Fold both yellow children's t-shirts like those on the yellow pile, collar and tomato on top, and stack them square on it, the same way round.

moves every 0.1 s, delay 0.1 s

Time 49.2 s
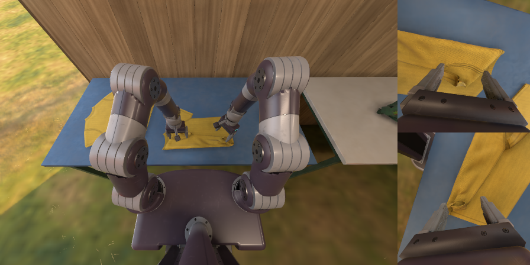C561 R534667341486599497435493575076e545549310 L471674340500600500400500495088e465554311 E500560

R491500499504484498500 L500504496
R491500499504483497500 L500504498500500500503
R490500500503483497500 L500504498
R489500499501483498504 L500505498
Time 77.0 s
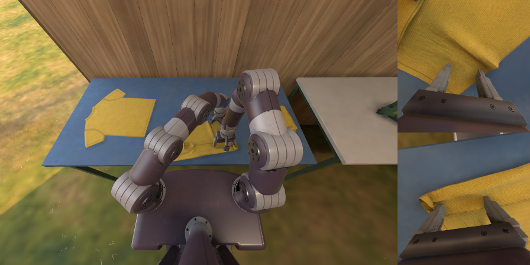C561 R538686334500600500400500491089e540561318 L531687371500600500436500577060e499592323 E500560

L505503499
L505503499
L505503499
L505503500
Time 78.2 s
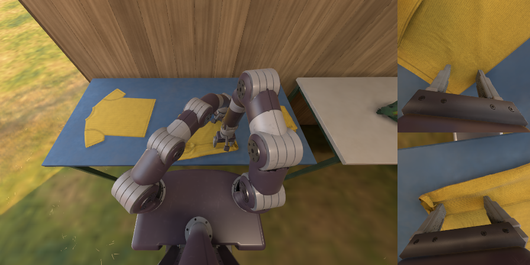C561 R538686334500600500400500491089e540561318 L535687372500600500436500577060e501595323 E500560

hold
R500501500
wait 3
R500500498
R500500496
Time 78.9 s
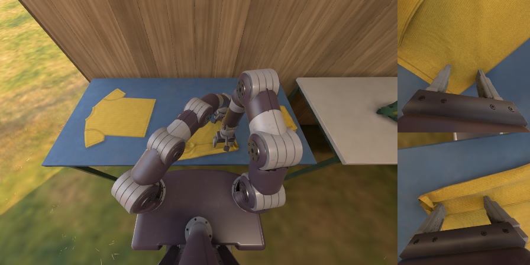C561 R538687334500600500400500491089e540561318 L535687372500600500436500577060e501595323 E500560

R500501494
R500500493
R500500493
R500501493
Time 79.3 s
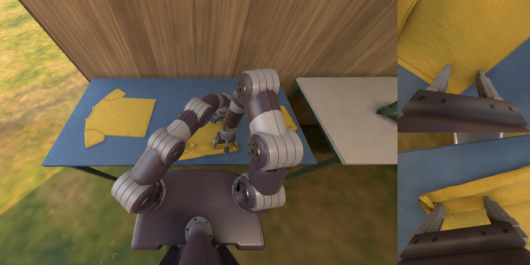C561 R538687332500600500400500491089e540561317 L535687372500600500436500577060e501595323 E500560

R500501493
R500500493
R500500493
R500501493
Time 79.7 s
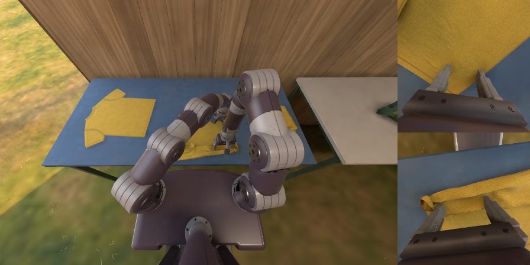C561 R538687330500600500400500491089e540561317 L535687372500600500436500577060e501595323 E500560

R500500493
R500500493
R500501494
hold
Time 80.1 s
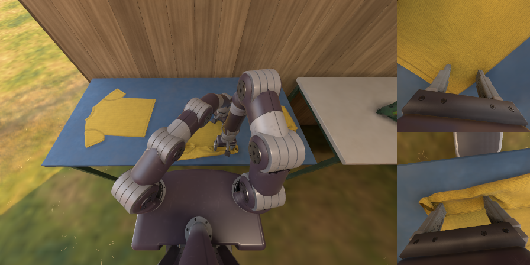C561 R538687328500600500400500491089e540561316 L535687372500600500436500577060e501595323 E500560

hold
hold
R500498499 L497490498500498500500
R500496500 L494477498500496500500
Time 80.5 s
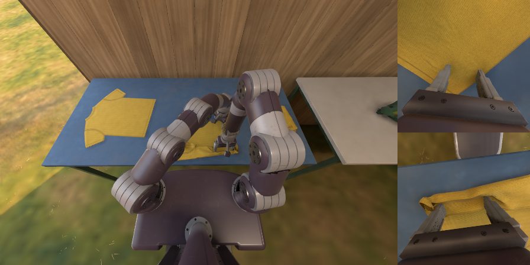C561 R538686327500600500400500491089e540560316 L535686371500600500435500576060e500593323 E500560

R499494501 L492469498500494500500
R499492501 L489468498500493500497
R499491500 L486474498500491500500
R499491500 L482481498500488500496
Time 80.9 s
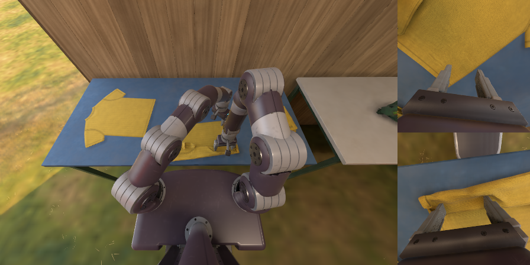C561 R538683328500600500400500491089e540558314 L530674371500600500427500568057e497581321 E500560

R499492500 L477485498500485500500
R499492500 L472485499499484500495
R499492499 L469487499499483500500
R500492499 L466488500500482500496
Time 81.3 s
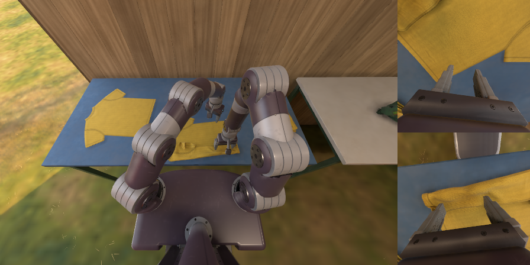C561 R538680328500600500400500491089e540555312 L519668370501600500413501549048e490572320 E500560

R502492498 L464490500500482501500
R504492496 L463492500500481501496
R506493495500499500500 L466495502500481500500
R508494494 L468497503499481500500
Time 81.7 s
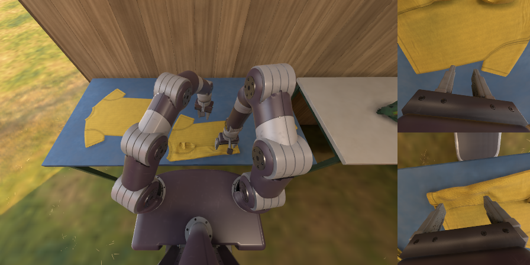C561 R540677327500600500400500491089e542552309 L504664371501600500403500523040e481566320 E500560

R508496493 L471498504499481501500
R508498493 L473499504500481501496
R508501494 L474500503500481500500
R507503493 L474500503500481500500
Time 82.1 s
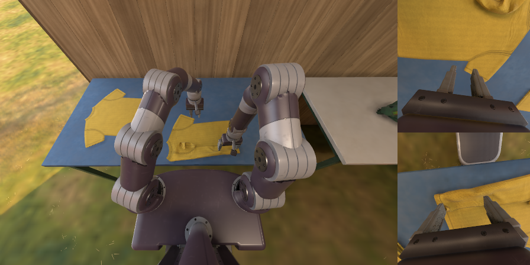C561 R544676324500600500400500490089e545551308 L492664373500600500400500494036e475564321 E500560

R505505494 L476499503500481500500
R503506496 L477499503500482501497
R502506497 L479499503500483501500
R501506498 L480499502500484500500
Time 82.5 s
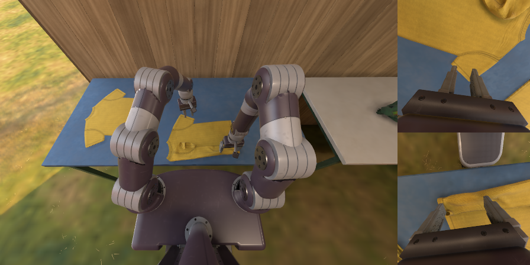C561 R545679323500600500400500490089e546553310 L482664374500600500406500467033e470563322 E500560

R500507498 L482499502500484500500
R499507499e500507503 L484499502500485500500
R499506499e500507500 L486499502500487500500e495501500
R500506499e500507500 L487499502500488500497e493499503
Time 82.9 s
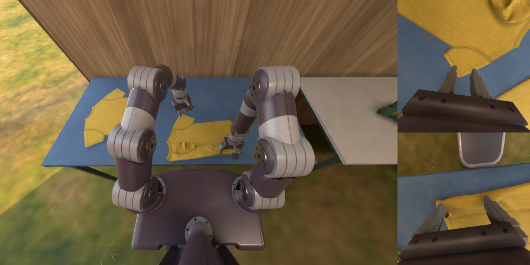C561 R545681322500600500400500490089e546555311 L475663375500600500416500446033e466562322 E500560

R500505499e500506502 L488499501500489500500e494499503
R500505500e500506502 L491500501500491500500e496500502
Re500504501 L495500500500495501500e498501501
R500500499 Le500500500
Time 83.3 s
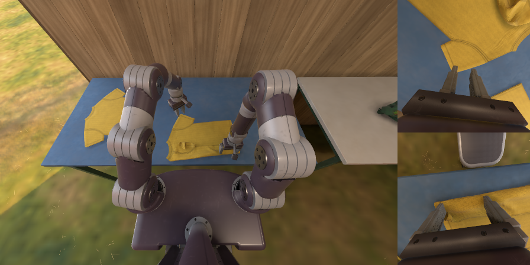C561 R545684323500600500400500490089e546558311 L471664376500600499423500436030e464562323 E500560

L500499499
L500499499501500500500
hold
hold
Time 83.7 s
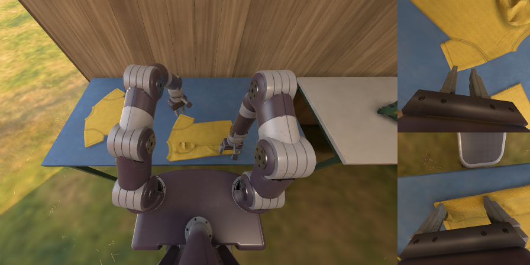C561 R545684322500600500400500490089e546558312 L471664376500600500423500436030e464562323 E500560

hold
hold
hold
L499499499
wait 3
R500500499
R500501499
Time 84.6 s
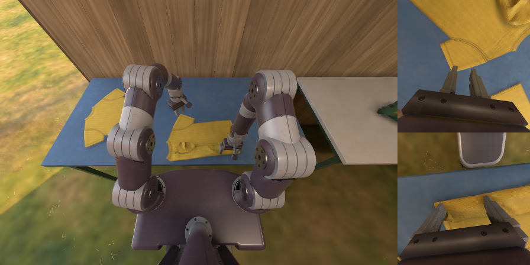C561 R545684322500600500400500490089e546558312 L471664376500600500423500436030e464562323 E500560

R500501499
R500501499
R500501499
R500501499
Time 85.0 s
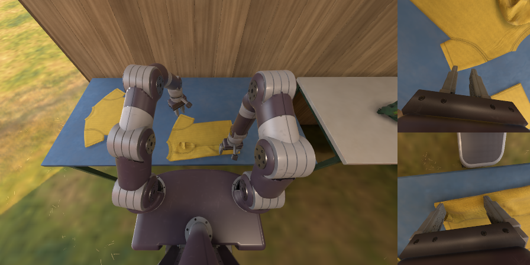C561 R546685322500600500400500490089e546558312 L471664376500600500423500436030e464562323 E500560

R500502499
hold
hold
hold
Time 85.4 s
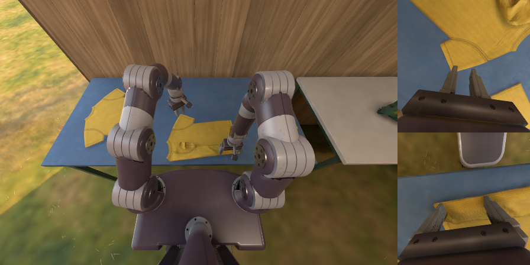C561 R546685322500600500400500490089e546559313 L471664376500600500423500436030e464562323 E500560

R499488500500497500500 L500500500500498500500
R499478502500495500497e501483480 L500501501500496500500e500501501
R500477503501493500496e501490486 L500501501500494500500e500505502
R500481503501492500500e501487486 L500501500500494500500e500503501
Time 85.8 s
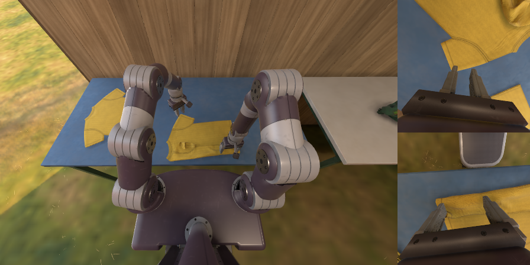C561 R545678323500600500401500483085e546553307 L471664377500600500427500432030e464563323 E500560

R500486505500490500500 L500502502500494500500
R501490507499489500493 L500503502500493500500
R502492510500488500500 L500503502500492500500
R502492512500487500495 L501503502500492500500
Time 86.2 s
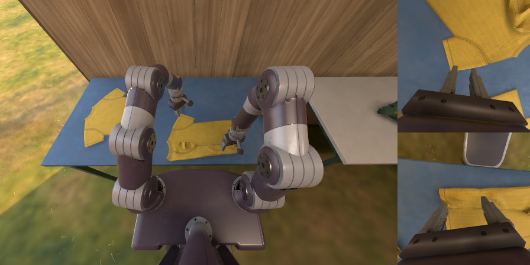C561 R546673327500600500406500465073e547550304 L471665378500600500436499423030e464564324 E500560

R502492515500486500500 L501503502500492499500
R503493517500486500494 L500503502500491499500
R503494520500485500500 L500503503500491500500
R503495521500485500493 L500503503500491500500
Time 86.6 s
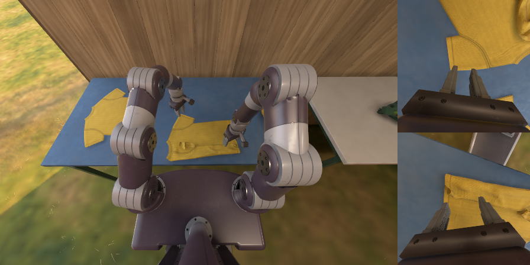C561 R547670336500600500416500445060e548549305 L471667379500600499446499416030e464566326 E500560

R504496522500484500500 L501503503501490500500
R504495523501484500494 L500503503501490500497
R504496523501484500500 L500503502500490500500
R504497523501484500494 L500504503500490500500
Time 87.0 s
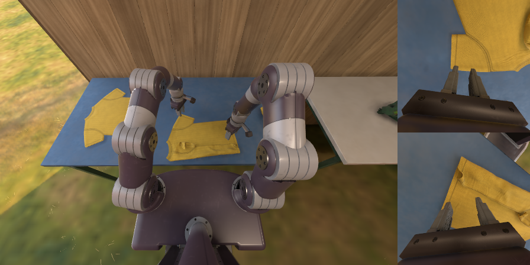C561 R549669345500600500430500429054e549551309 L472669381500600500458500409027e464568327 E500560

R503499522500484500500 L501504503500490500500
R503499520500484500496 L501503503500490500500
R503500519501484500500 L500503502500490500500
R503500519501484500495 L500504502500491500500
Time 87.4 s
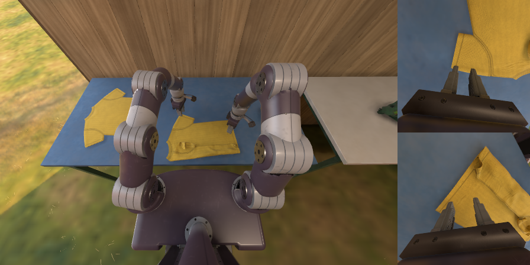C561 R550669354500600500449500414044e550554313 L472671382500600499473499404027e465570328 E500560

R502501518501484500500 L500503503500491500500
R502503517501484500496 L500503503500491500500
R502504517500485500500 L500504502500491500500
R502504516500486500497 L501503502501491500500
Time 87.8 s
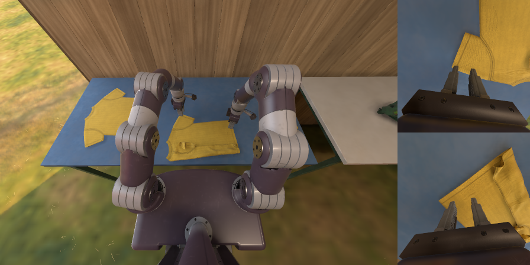C561 R551670363500600499474499403032e550559318 L472673384500600499488499401027e465573330 E500560

R502504515501486500500 L501503502501491500500
R502505515501486500496 L500503502500492500500
R502505514501487500500 L500503502500492500500
R501506513501488500500 L500502502500493500500
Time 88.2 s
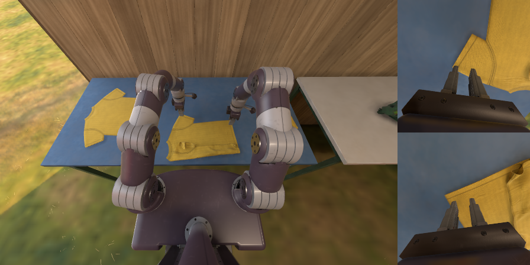C561 R552673369500600500494500400028e551563322 L472675385500600500501500400027e465575331 E500560

R501505511501489500500 L500502502500494500500
R501505510500490500495 L500502501500494500500
R501504509500492500500 L500501500500494500500
R501504508501493500500 L500501501500495499500
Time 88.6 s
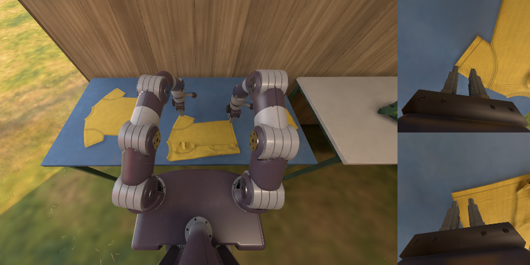C561 R553675374500600500507500400023e551567325 L472675386500600499509499400027e465576331 E500560

R500502504501495500500
L500499499501499500500
R500499499
hold
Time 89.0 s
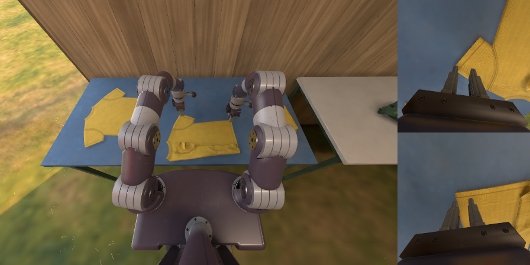C561 R553676375500600500512500401023e551569326 L472676386500600500511500401027e465576331 E500560

hold
hold
R500503499 L499503499
R500507499500501499500 L498507499
R500510499 L498510499
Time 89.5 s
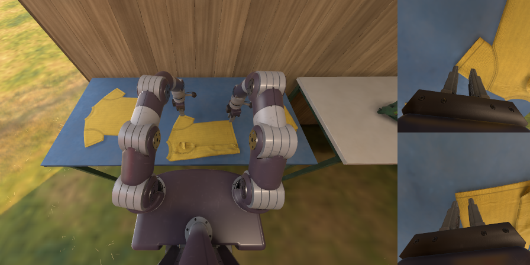C561 R553677375500600500511500401023e551570327 L472677386500600500511500401027e465577332 E500560

R500512500 L498512498
R500512500 L498513498500501500500
R500511499 L498512498
R500510499 L498510498
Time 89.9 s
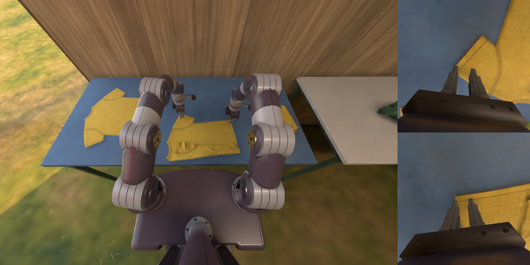C561 R553683375500600500511500401023e551574329 L471683386500600500510500401027e465581333 E500560

R500508500500501500500 L498508498
R500504499 L499504499
L499501499
R500499499
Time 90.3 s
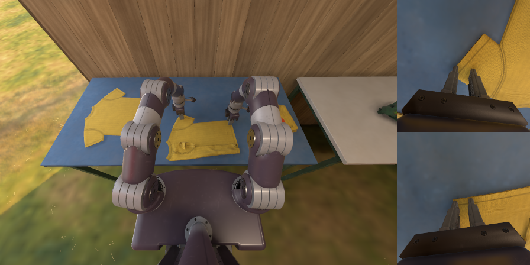C561 R553686375500600500510500400023e551575329 L471686386500600500510500401027e464583333 E500560

hold
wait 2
R499500499 L500500499
R500501499 L500502499
R500502499 L500503499
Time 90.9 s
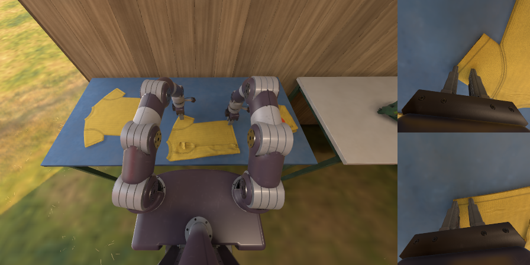C561 R553686375500600500510500400023e551576330 L471686386500600500510500401027e464583334 E500560

R500502499 L500503499
R500503499
hold
R500502499
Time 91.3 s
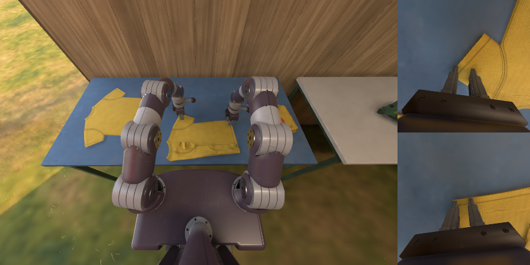C561 R553686376500600500510500400023e551576331 L471686386500600500510500401027e465583335 E500560

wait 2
R500502499500500500495 L500502499500500500493
R500503498 L500502498
R500502497500500500490 L500502497500500500496
R500502496
